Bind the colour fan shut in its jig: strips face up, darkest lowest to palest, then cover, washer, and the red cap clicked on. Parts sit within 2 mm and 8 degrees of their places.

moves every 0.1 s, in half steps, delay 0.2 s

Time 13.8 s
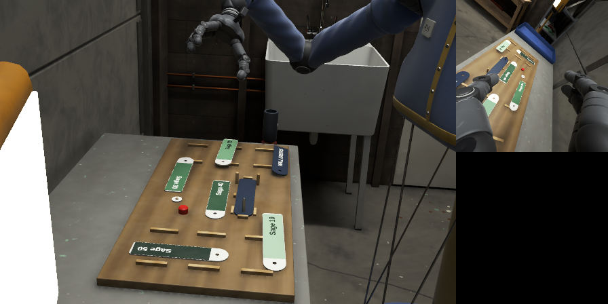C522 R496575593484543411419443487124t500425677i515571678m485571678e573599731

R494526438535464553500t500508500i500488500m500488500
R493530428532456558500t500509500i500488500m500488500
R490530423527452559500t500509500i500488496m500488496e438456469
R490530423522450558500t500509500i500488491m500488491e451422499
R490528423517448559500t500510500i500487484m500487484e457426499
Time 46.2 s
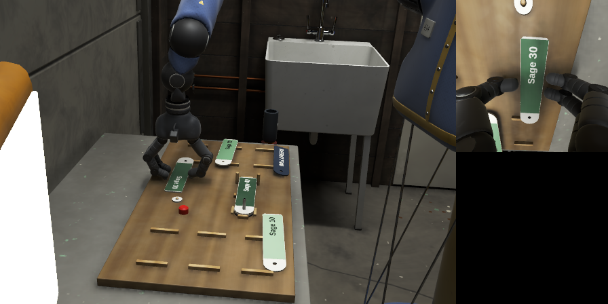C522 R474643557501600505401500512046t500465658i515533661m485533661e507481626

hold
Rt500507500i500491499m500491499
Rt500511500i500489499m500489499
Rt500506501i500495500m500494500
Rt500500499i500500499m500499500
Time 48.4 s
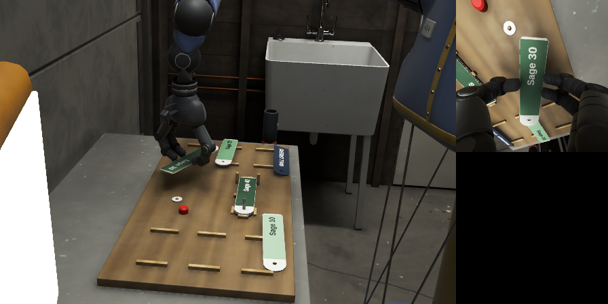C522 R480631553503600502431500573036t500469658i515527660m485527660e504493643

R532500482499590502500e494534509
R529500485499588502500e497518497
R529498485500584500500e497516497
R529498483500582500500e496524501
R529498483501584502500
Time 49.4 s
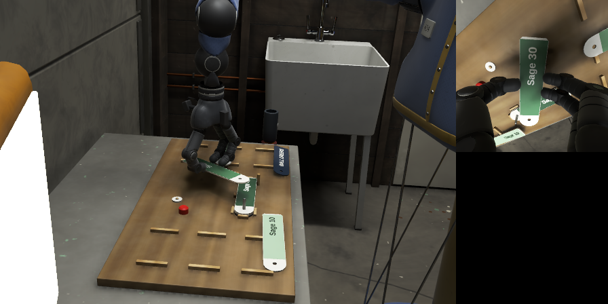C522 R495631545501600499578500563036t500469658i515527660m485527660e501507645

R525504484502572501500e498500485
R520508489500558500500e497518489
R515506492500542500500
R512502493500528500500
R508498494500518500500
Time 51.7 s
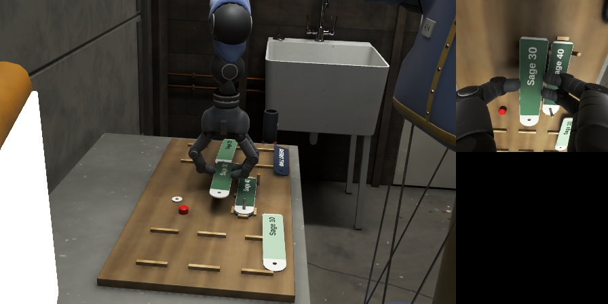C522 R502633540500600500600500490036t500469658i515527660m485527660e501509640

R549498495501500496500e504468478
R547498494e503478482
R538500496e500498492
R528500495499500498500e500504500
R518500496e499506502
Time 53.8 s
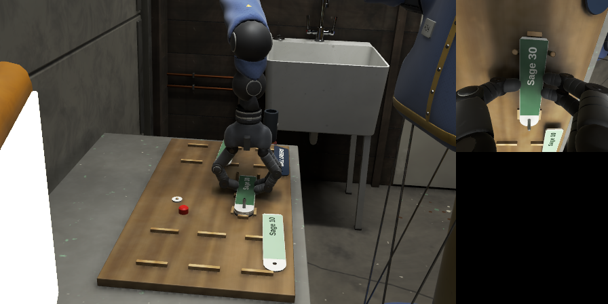C522 R516642539503600499599497490036t500469658i515527660m485527660e500510635

Rt500497500i500502500m500502500
Rt500497500i500503500m500503500
Ri500503500m500504500
hold
Rm500501500
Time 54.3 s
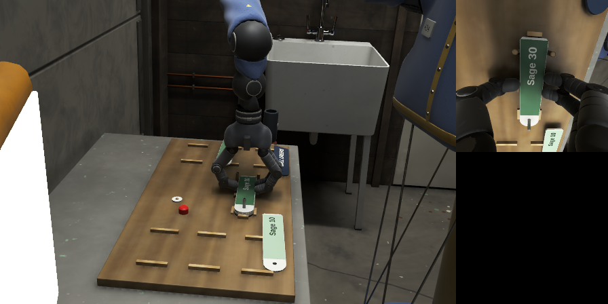C522 R516642539503600499599497490040t500467658i515529660m485529660e500510635

R501496498t500501500i500501500
R501482498
R502464499t500499500i500502500m500502500
R502452499t500498500i500502500
R501450502e506466508
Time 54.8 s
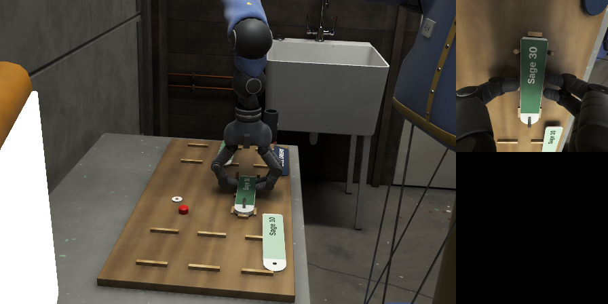C522 R516639539503600499599497490042t500467658i515532660m485532660e500509635

R499460518
R495476542
R486490581502502501500
R480496613e517492614
R478498627499504502500e526494627
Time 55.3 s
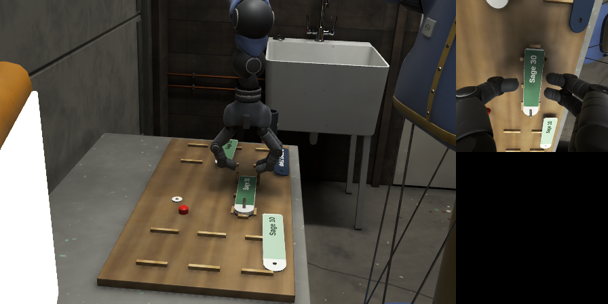C522 R515630546502600500599498490046t500465658i515533660m485534660e502502642

R480498627e532498629
R481496625501504502500e536500626
R479496623e542502619
R483496609502502501500e544502607
R485494593502502501500e541500592
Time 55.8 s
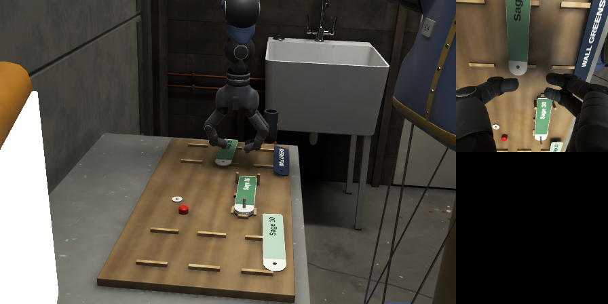C522 R509630580501600499599499487046t500465658i515533660m485534660e509500674

R488494574
R491496558502502501500
R494498538
R496496522502502501500
R500496508
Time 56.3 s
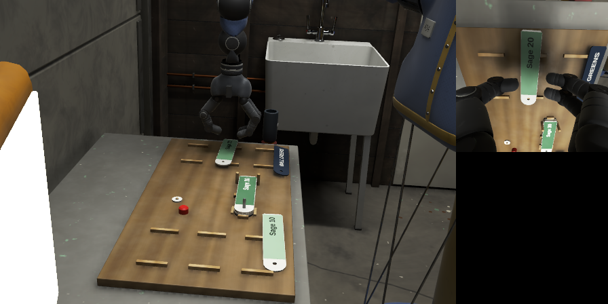C522 R505630601500600499599499485046t500465658i515533660m485534660e520501697

hold
hold
hold
hold
R502510499
R502524499499498502500
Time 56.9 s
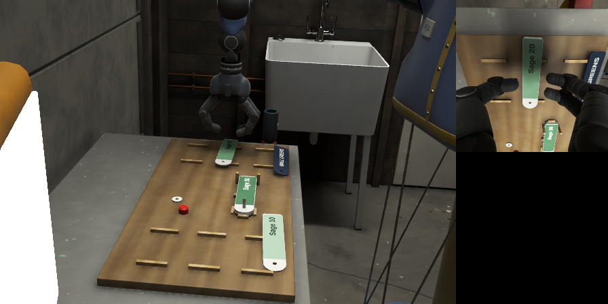C522 R505630603500600500599500485046t500465658i515533660m485534660e521501700

R501536498
R502540499e492524492
R503538497
R503532497
R504522499
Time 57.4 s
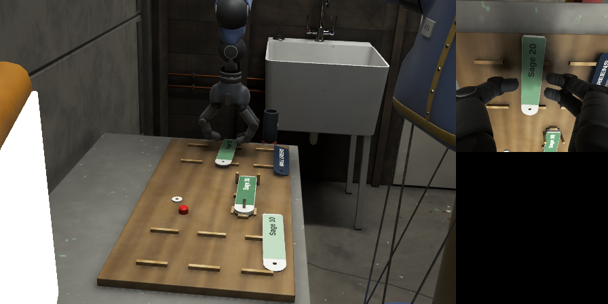C522 R505637603500600500599500486046t500465658i515533660m485534660e520505699

R502512501
hold
hold
Rt500503500i500496500m500495500
Rt500510500i500489500m500489500
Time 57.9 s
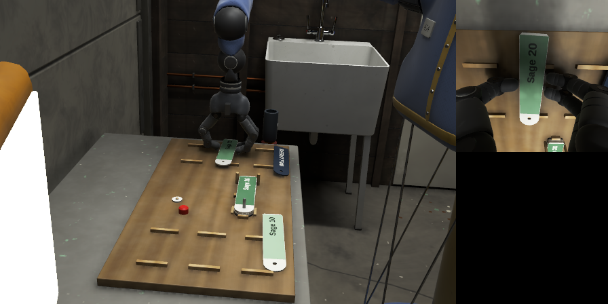C522 R505643603500600500599500485046t500465658i515533660m485534660e519508698

Rt500506500m500495500
Rt500501500i500495500
Rt500502498i500499498m500498498
Rt500503498m500498499
Ri500499499
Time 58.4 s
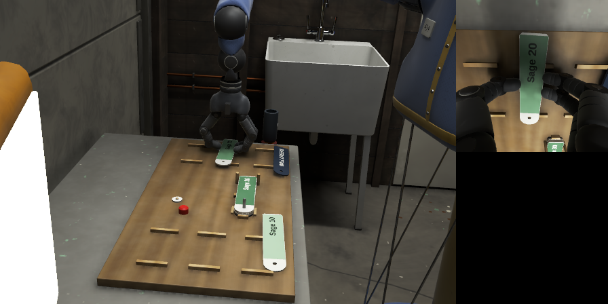C522 R505642603500600500599500485036t500469660i515527661m485528661e519508698

Rt500504499i500498500m500497500
Rt500505498i500497499m500496499
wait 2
R502490499t500507498i500496499m500495499
R502476499
R503456497
R502442494t500507497i500494498m500494498
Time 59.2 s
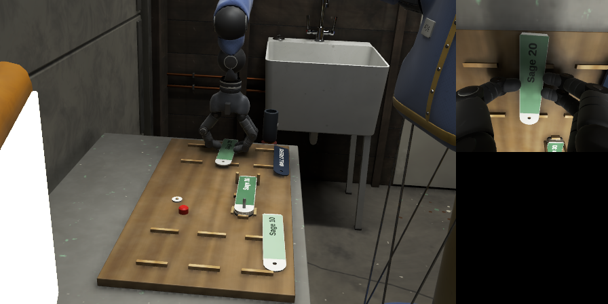C522 R505642603500600500599500486036t500469659i515528660m485528660e519508698

R500448477e498468483
R500464454502498499500
R496480416
R496492385500498500500e452500400
R495498372500498500500e452502387
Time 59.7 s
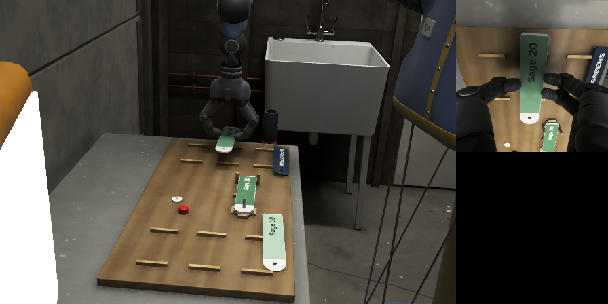C522 R505631599500600500599500486036t500470659i515528660m485528661e518501695

R497498373500496500500e457502383
R496498377e464506387
R497496381498498501500e472506395
R498500394498498501500
R498504406
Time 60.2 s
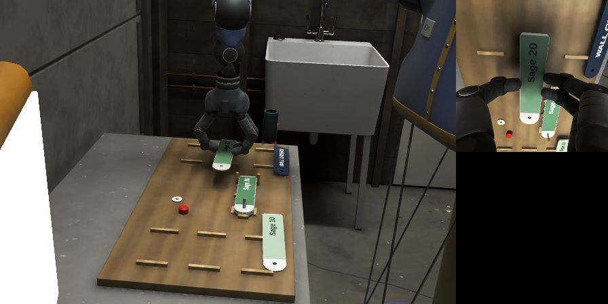C522 R503630567500600501599500488036t500470659i515528660m485528661e506500663

R498506423499498502500
R500506440
R501506459
R501504473
R502500486
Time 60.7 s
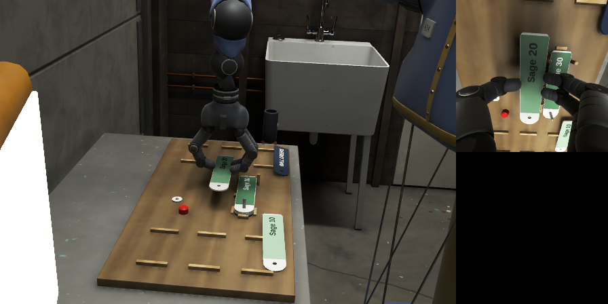C522 R501632544500600501600500490036t500470659i515528660m485528661e502503641

R502498492
hold
hold
hold
hold
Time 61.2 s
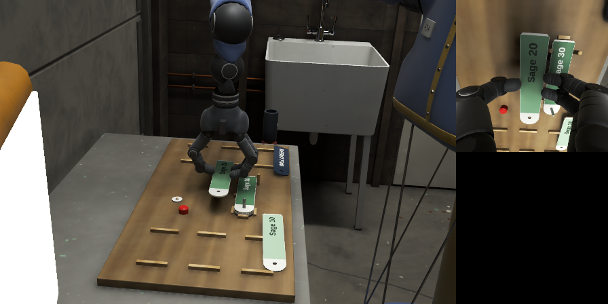C522 R501633540500600500600500490036t500470659i515528660m485528661e501504638

hold
R515498498
R528498495e500498494
R543498493
R550498491
R550500493
R539500492
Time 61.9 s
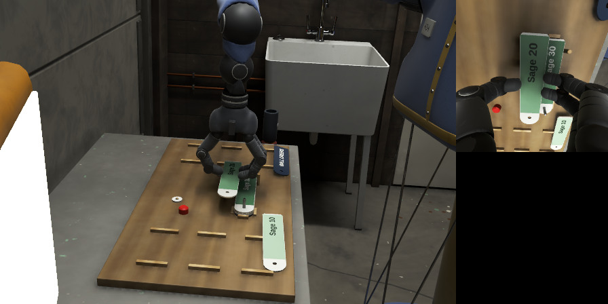C522 R508633539499600500600501490036t500470659i515528660m485528661e501503636

R528500495
R518500496501500498500
R511502497
R507504498
R504506499
